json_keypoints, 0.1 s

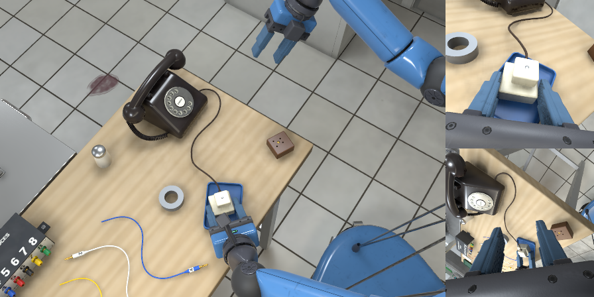R 556 -216 191, 31 42 -85, -75 -44 -49, 47. L 505 107 26, 60 -62 -50, -71 -70 1, 53. Camera 302 429 1104, 23 -38 -90, -89 -46 -3
{"right": {"points": [518.8, -266.7, 293.8, 580.7, -201.3, 207.7, 530.5, -230.8, 175.1]}, "left": {"points": [433.1, 181.8, 86.4, 479.2, 81.7, 26.5, 531.1, 132.6, 25.7]}}

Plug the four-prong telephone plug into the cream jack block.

{"right": {"points": [518.6, -266.7, 293.9, 580.5, -201.3, 207.9, 530.3, -230.8, 175.2]}, "left": {"points": [421.9, 192.8, 101.2, 467.9, 92.9, 41.1, 519.9, 143.8, 40.3]}}
